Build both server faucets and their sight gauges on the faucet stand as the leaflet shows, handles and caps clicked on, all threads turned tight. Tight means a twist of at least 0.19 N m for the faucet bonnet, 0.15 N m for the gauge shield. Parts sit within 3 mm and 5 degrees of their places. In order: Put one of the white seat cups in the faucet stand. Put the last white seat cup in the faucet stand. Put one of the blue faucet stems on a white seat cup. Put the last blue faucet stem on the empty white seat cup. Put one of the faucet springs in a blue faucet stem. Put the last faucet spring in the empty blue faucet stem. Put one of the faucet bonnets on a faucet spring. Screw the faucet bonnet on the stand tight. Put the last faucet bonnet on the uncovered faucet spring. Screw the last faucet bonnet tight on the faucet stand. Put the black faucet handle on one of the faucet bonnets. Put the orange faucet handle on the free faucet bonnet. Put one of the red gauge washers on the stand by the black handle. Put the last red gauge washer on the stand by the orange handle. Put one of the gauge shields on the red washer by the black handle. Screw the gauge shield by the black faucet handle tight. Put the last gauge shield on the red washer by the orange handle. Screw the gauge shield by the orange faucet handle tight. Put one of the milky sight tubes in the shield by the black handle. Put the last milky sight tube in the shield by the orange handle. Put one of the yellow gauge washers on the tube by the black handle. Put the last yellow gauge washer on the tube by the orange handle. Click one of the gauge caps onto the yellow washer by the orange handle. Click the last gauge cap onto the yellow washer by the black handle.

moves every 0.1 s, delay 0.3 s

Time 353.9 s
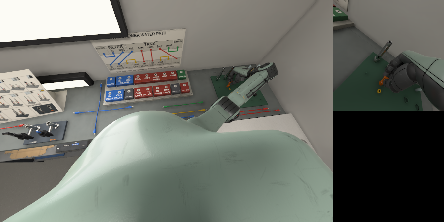C565 R627667382500600500488500599003t520544648i531565649m508567649r487550569e568612299

R492481500
R478483500501501500500
R466486500502500500500
R459487500503500501500
R456487500503500501500
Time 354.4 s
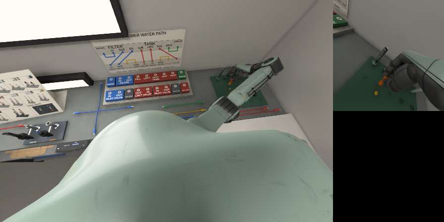C565 R625658382500600500488500599003t520544648i531565649m508567649r487551567e567612299

R451487501503500501500
R445486501503500501500
R440485501503499502500
R434484501504499502500
R429482501504500502500
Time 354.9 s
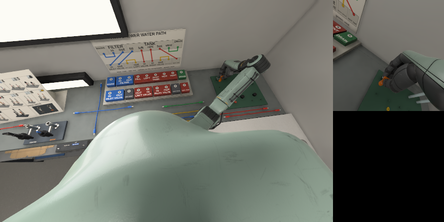C565 R601650383501600506489494599003t520544648i531565649m508567649r487551567e554629296

R425481500504500501500
R423481499505499501500
R422483497505499502500
R422485495504500502500
R422487493504500502500
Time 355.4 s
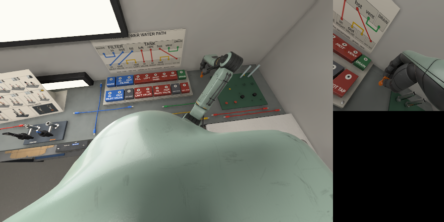C565 R563640384500599515489485598003t520544648i531565649m508567649r487551567e535642293

R422488491504499502500
R425490489503499501500
R428491488502500501500
R432493488
R437495487
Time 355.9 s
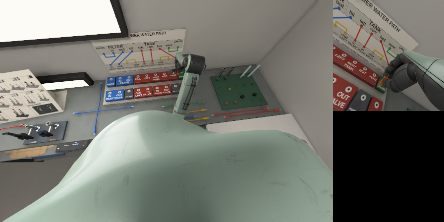C565 R521633381498597523489477597003t520544648i531565649m508567649r487551567e515650288

R439496486
R441496485
R442497485
R442498484
R442499483
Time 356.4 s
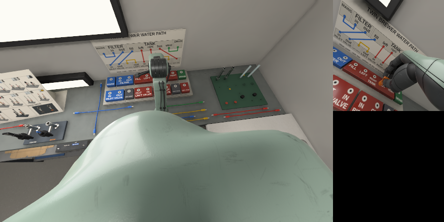C565 R484629374498597525490475596003t520544648i531565649m508567649r487551567e498653285

R443500482
R442500480
R441500479
R441500477
R441501475
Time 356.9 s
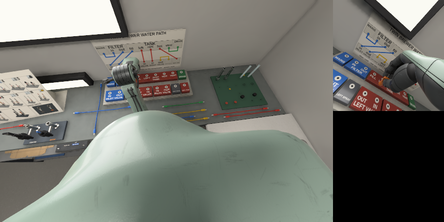C565 R452629365498597524490475596003t520544648i531565649m508567649r487551567e483653281

R440501474
R437501471
R434501468499499501500
R433502465497499501500
R433502463496500500500
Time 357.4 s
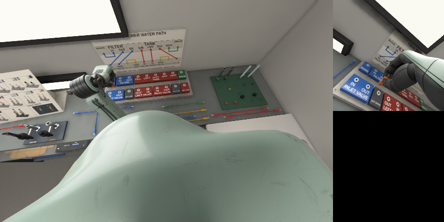C565 R419629351498597525490475596003t520544648i531565649m508567649r487551567e467651276

R433502461495500500500
R434502459494500500500
R436502457494499500500
R438502455495499500500
R439503454495500501500
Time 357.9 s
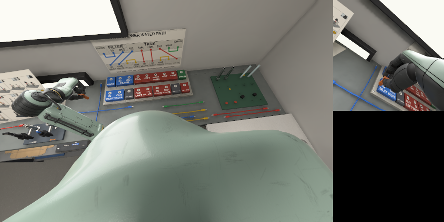C565 R381630331498598518490482598003t520544648i531565649m508567649r487551567e446643269

R441503455495500501500
R445503458495499500500
R449503461495499500500
R455503466495500501500
R460502470496500501500
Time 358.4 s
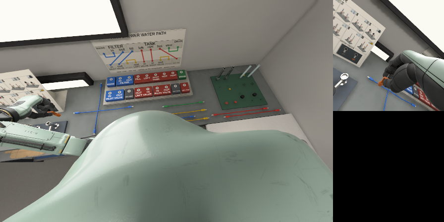C565 R347632306500600510490490599003t519544648i531565649m508567649r487551567e426629260

R467501475496499501500t503514496i498491497m499494498
R473502480496499501500
R481508488
R490512495
R496509499
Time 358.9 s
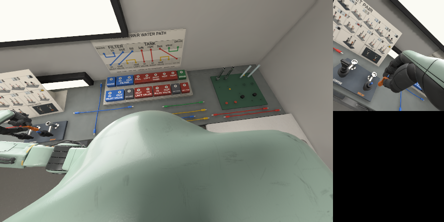C565 R325633288501600502490498599003t519544648i531565650m508566650r487551567e412611252

hold
hold
R501500500
R501500501
R500500505502501500500
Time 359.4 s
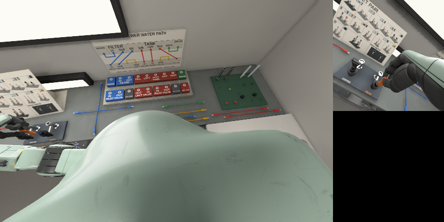C565 R320637285500600501490499599003t519544648i531565650m508566650r487551567e409607250

R500500508504502500500
R501500506503501500500
hold
hold
R500500500
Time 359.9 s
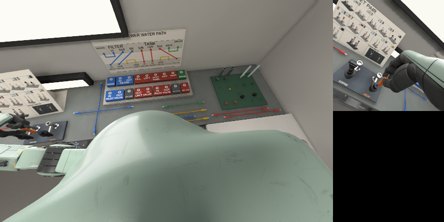C565 R321637288500600504491496600003t519544648i531565650m508566650r487551567e409607250

hold
R499501500
R499503500501501500500
R499505500
R499505500
R500505500
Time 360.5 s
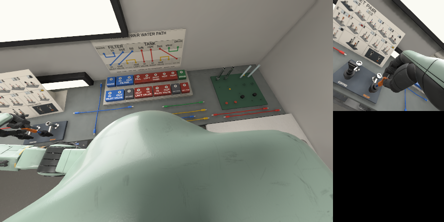C565 R320638288500600505491495599003t519544648i531565650m508566650r487551567e410608250

R501505500
R501506500
R500506500
R500506500
R500505500
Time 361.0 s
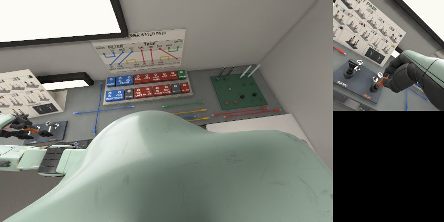C565 R320641288500600506492494600003t519544648i531565650m508566650r487551567e410608250

R500505500
hold
R500500500
hold
hold
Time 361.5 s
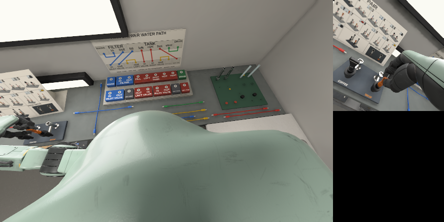C565 R320643288500600506492494600003t519544648i531565650m508566650r487551567e410609250

hold
R501500500
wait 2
Rt503511496i498493497m500496498
Rt501504499i499498499m500499499
Rt500499500i500501500m500501500
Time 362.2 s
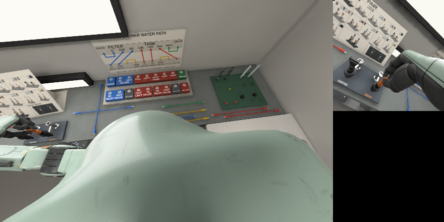C565 R320643288500600506492494600003t519544648i531565650m508566650r487551567e410609250

hold
Rt500499500i500501500m500501500
Rt500499500i500501500m500501500
Rt500497500i500503500m500503500
Rt500496500i500503500m500504500
Rt500498500i500505500m500504500r500499503
Rr500499506
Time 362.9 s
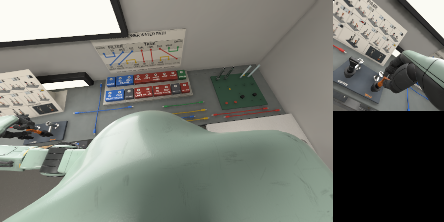C565 R320643288500600506492494600007t519541649i531567650m508568650r487551567e410609250

R500499500t500501500r500499506
R500494500r500499507
R500488500r500499506
R500483500r500499505
R501481500t500502500i500499500m500498500r500499503
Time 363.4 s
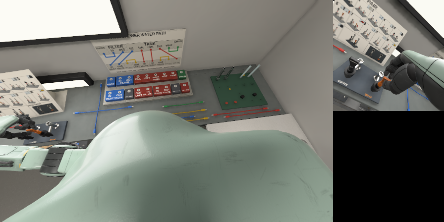C565 R320643288500600506492494600015t519539649i531573650m508573650r487550572e410609250

R501480500499499499500t500505500i500496500m500495500
R500482500497498499500m500495500
R500483500497497500500t500504500i500495500m500495500
R501485501497498500500t500504500i500495500m500495500
R501487500497498500500t500504500i500495500m500495500
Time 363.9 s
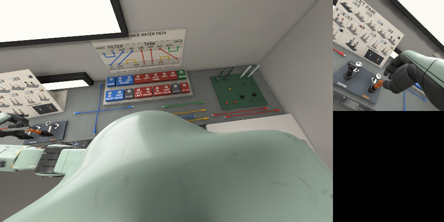C565 R320635288500600505491495599011t519541649i531571650m508571650r487548579e409606250

R500490500t500504500i500495500m500496500
R500494500t500504500
Rt501506498i499497499m500497498r500500499
Rt502514495i498493497m500493496r500500497
Rt502516494i498492497m499492496r500500496
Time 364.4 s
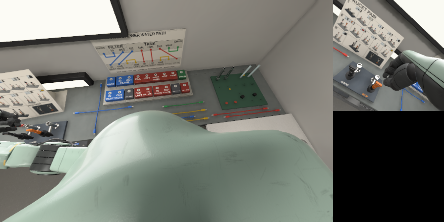C565 R320627288500600500487500599000t519547649i531564650m508563650r487548580e407603252

Rt501507498i499496499m500496499r500500496
Rt500501500i500499500m500499500r500500497
Rr500500497
Rr500501497
hold
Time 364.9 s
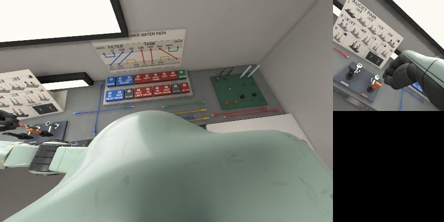C565 R320626288500600500487500599000t520551648i530562650m508561649r487548576e407603252

R501500500r500501500
hold
Rr500500501
Rr500500501
hold
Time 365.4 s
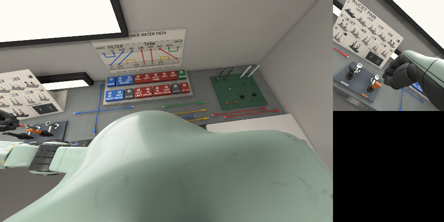C565 R320626288500600500487500599000t520549649i531562650m508561650r487549572e407603252

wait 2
R500538500
R499566500499500500500
R500530500
R500474500t500504499
R500463500t501512496i499495498m499496498
R500467500t502519492i498491496m499492496r500500499
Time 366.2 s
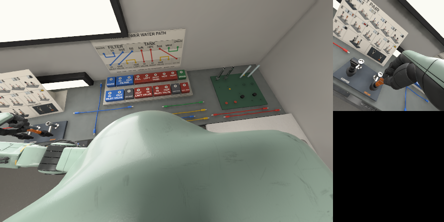C565 R320641288500600500487500599000t520549649i530561650m508558647r487550573e410609252

R501483500t502522491i497489495m499491495r500501497
R500494500t502523490i497489495m499490495
Rr500501497
Rr500501497
R501507500t502519492i497491496m500492496r500501497
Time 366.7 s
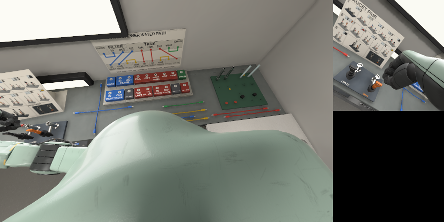C565 R320627288500600499487501599000t520552648i531561649m508559649r487550572e407603252

R501539500501500500500t501511495i499495498m500497498r500501497
R500563500t500503498i500499499m500501500r500501497
R500525500t500500499i501500500m499502500r500501499
R501472499t500500499m500504503r500499503
R499448501t501509497i499496499m500497499r500498505
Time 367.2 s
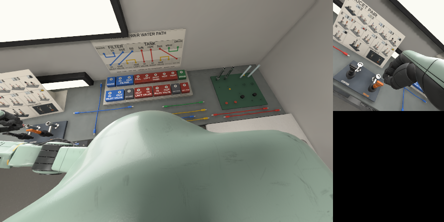C565 R320634288500600500487500599000t520552648i531561650m508559649r487552567e409606252

R499441500t502519493i497491496m499492496
R501462499t502522491i496489495m499490495r500500501
R502487500t502521491r500501498
hold
Rt503520492i497489496
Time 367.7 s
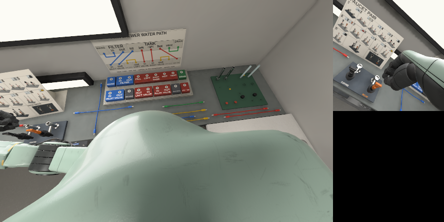C565 R320623288500600500487500599000t520552647i531561650m507560649r487550570e407601252

Rt502513495i498492497m501495497r500501497
Rt501505498i499496498m501499499
R501498499t500497500i501500500m501502501r500501497
Rr500499502
R500500500r500498504
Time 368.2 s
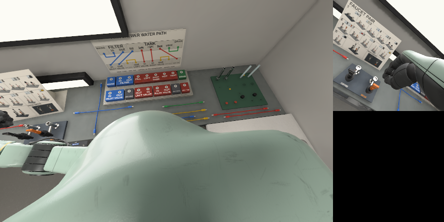C565 R320620288500600500487500599000t519554647i531562650m506559648r487552567e406600252

Rr500498505
Ri499499500r500499504
Rr500499503
R501526500
R500574500r500500501
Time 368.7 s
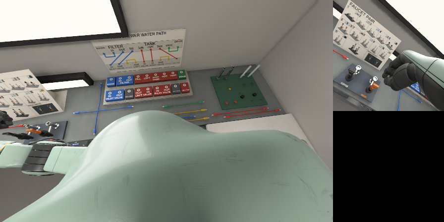C565 R320620287500600500487500599000t520551647i532562650m507561649r487550569e406600252

R500580501t499501500r500500501
R500517500
R501463499t500504499i499498499m501502502
R499441500t500505499i499497499m501499500r500500501
R500446500t500506498m500498499
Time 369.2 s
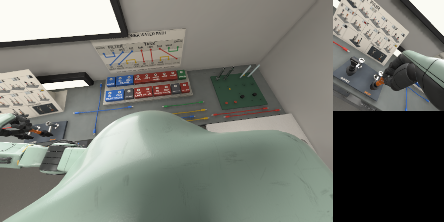C565 R320641288500600501487499599000t520550647i531561650m507558647r487550572e410609252

R501471500t500507498i499496498m500497499
Rt501508498i499495498
Rt501509498i498495498m500496499r500500499
R499501500t501510497i498494498m500496498
Rt500504499i499496499m500498499r500501497
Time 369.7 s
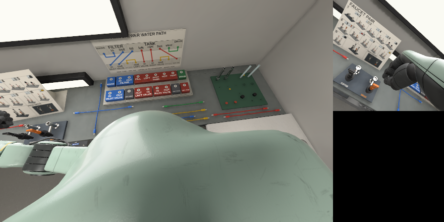C565 R320619288500600500487500599000t520551647i531562650m507560649r487550574e406600252

Rt500499500i500499500m500501500
R501502500i500499499r500500499
R500541500r500499502
R499589500t500501499i499498499
R500567500
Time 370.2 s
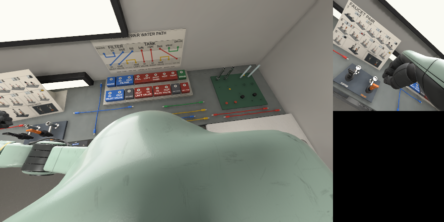C565 R320620287500600500487500599000t520551648i531562651m508561650r487550571e406600252

R500493500m500499500
R501452499499500500500t500505499i499496499m500500501r500500501
R499428500
R500442500t500507498i499495498m500498499
R501474500t500507498m500497499
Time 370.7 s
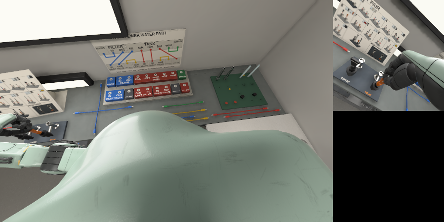C565 R320638287501600500487500599000t520551647i531562650m508560649r487549573e410608252

Rt500508498
Rt500509497i498494498m500497498r500500499
Rt500509497m500496498
Rt499501500i499498499m501500500r500501497
Rt500500499m500501500r500501499
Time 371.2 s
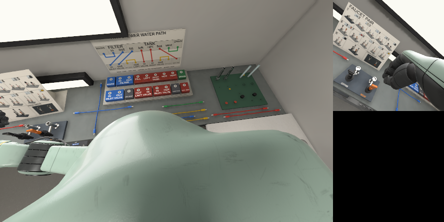C565 R320616287500600499487501599000t520552648i531562650m508560649r487549574e405598252

Rt500500499i500499499m499501500r500500501
R500506500t500497500i500501500m499503501r500499502
R500514500t500491500i501507500m500510501r500499505
R500518500t500486501i501513501m500514501r500499506
R501518500i500512500m500512500r500499506
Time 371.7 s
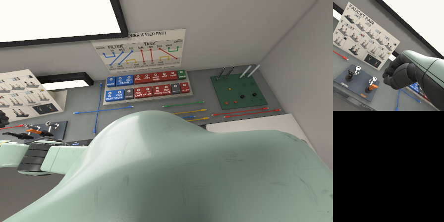C565 R320616287500600499487501599000t520551648i531563650m508561649r487550572e405598252

R501518500t499493500i499507500
R500517500t499498500i499502500m501502500r500500501
R500517500
R500518500501499500500
R500518500
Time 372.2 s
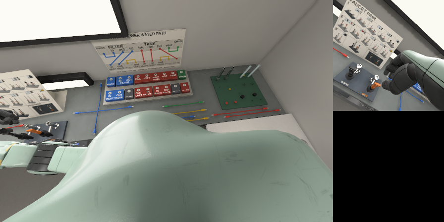C565 R320625287500600500487500599020t520537648i531576650m507576650r487548580e407602252

R501518500
R501518500
R500517500
R500516500
R500515500
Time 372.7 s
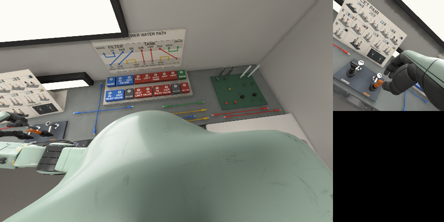C565 R320635287500600500486500599021t519536648i531576650m508576650r487548580e409607252

R501510500
hold
hold
Rt500501500i500497500m500499500
Rt500504500i500494500m500495500
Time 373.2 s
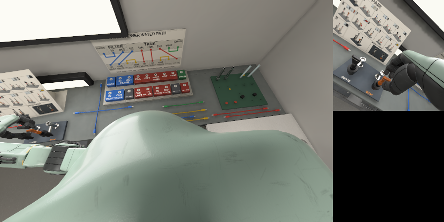C565 R321644287500600500487500599021t519536648i531576650m508576650r487548580e411610252

Rt500505500i500493499m500495500
Ri500493499m500495500
Rt500504500i500494500m500495500
Rt500504500m500495500
Rt500504500i500495500m500494500
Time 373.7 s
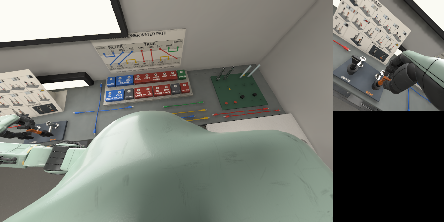C565 R321644287500600500487500599011t520540648i531570650m508571650r487548580e411611252

Rt500502499i499498499m500499499
Rt501507497i499497498m499497497r500500498
Rt501512496i499495498m499496497r500500496
Rt501511497i499495498r500500497
Rt500504499i499498499m500498499r500500501
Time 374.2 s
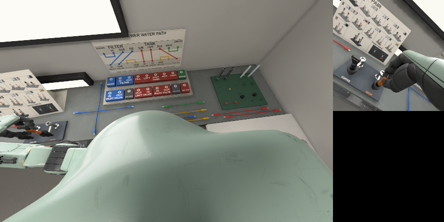C565 R320643287500600500487500599005t519542649i531565650m509567650r487548580e411610252

Rt500498500i499500500m501500500r500500503
Ri500501500m500501500
Rt500498500m500502500
Ri500501500
Rt500497500i500503500m500503500
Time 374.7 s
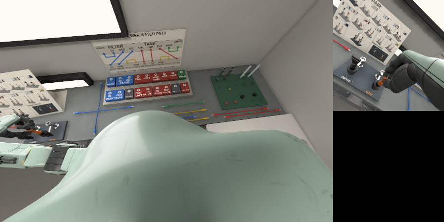C565 R320644287500600500487500599006t519541648i530566650m509567650r487548579e411611252

Rt500496500i500506500m500506500
Rt500497500i500507500m500505500
Rt500500501
Rt500501500
R500498500
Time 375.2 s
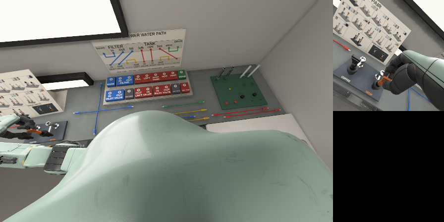C565 R321644287500600500487500599015t519537648i531571650m508573649r487549579e411611252

R500496500
R500488500
R500480500
R500475500
R501475500
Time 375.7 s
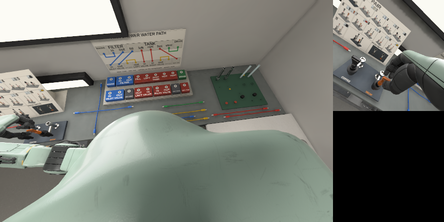C565 R320642287500600500486500599017t519538648i531574650m508575650r487549579e411610252

R501484500
R500494500
hold
hold
hold
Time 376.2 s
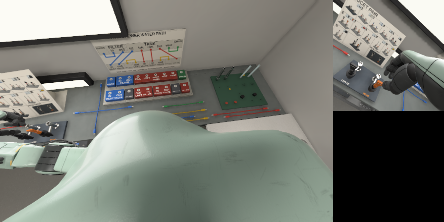C565 R320631287500600500487500599017t519538648i531574650m508575650r487549579e409606252

hold
R500500500
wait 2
R500506501t500498500i500501500m500501500
R500512501
R500515500t500499500i500501500
R499514500
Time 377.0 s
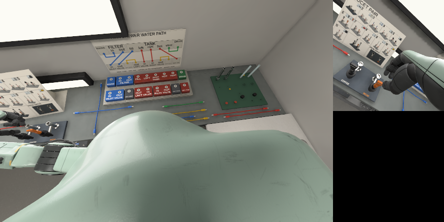C565 R320632287500600500486500599017t519538648i531574650m508575650r487549579e409606252

R499514500499499500500
R500514500
R501513501
R501512500
hold
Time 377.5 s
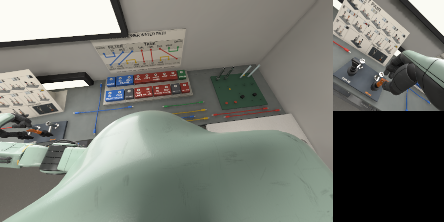C565 R320640287500600500486501599020t519537648i531575650m508575650r487549579e410608252

hold
R500499500
Rt500503500i500496500m500497500
Rt500505500i500495500m500495500
Ri500495500
R500500500t500504500i500494500m500495500
